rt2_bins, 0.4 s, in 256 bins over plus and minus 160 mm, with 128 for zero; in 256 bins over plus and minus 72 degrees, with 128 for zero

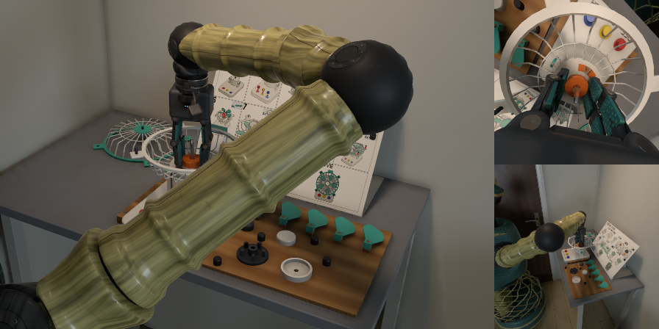R 638 -225 951, 0 0 -100, -15 99 0, 38. Camera -397 -619 1543, 84 22 -49, 28 -96 4

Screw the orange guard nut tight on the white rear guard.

0 128 128 128 128 128 48 189
